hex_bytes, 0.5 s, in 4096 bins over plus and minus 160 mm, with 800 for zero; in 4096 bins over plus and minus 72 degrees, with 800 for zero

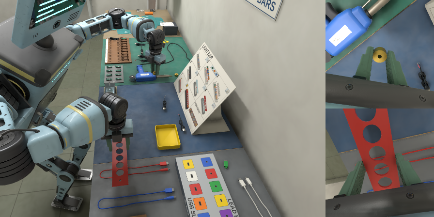R -138 671 535, 0 100 -1, 99 0 16, 54. L -16 679 1088, 0 100 0, 75 0 -66, 23. Base. Camera 770, 3 66 75, 100 -4 0

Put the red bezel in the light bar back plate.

DEB7287FC80080080091C800800800800800800D8E800800800
